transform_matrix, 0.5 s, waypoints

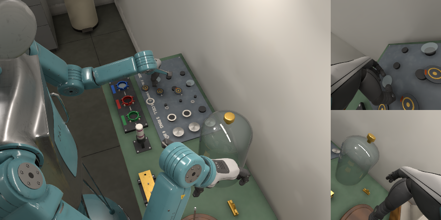R 478 -284 218, 0 0 -100, 100 0 0, 96, tips 15 -12 123, 21 106 124, 4 106 125. L 502 321 7, 0 0 -100, -43 -90 0, 16, tips 17 -25 107, 17 -68 108, 6 -44 67. Base. Camera 261 -584 955, 18 61 -77, 94 -33 -4
right matrix: 0.000 1.000 0.000 0.478 1.000 0.000 0.000 -0.284 0.000 0.000 -1.000 0.218; gripper: 0.096; thumb: 0.015 -0.012 0.123; index: 0.021 0.106 0.124; middle: 0.004 0.106 0.125
left matrix: 0.904 -0.427 -0.001 0.502 -0.427 -0.904 0.002 0.321 -0.002 -0.001 -1.000 0.007; gripper: 0.016; thumb: 0.017 -0.025 0.107; index: 0.017 -0.068 0.108; middle: 0.006 -0.044 0.067
base: 0.000 0.000 0.000

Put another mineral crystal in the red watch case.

right matrix: 0.000 1.000 0.000 0.478 1.000 0.000 0.000 -0.283 0.000 0.000 -1.000 0.218
left matrix: 0.782 -0.621 0.053 0.451 -0.616 -0.783 -0.079 0.297 0.091 0.029 -0.995 0.037; gripper: 0.001; thumb: 0.017 -0.027 0.106; index: 0.018 -0.065 0.106; middle: 0.006 -0.044 0.065
base: 0.000 0.001 0.000
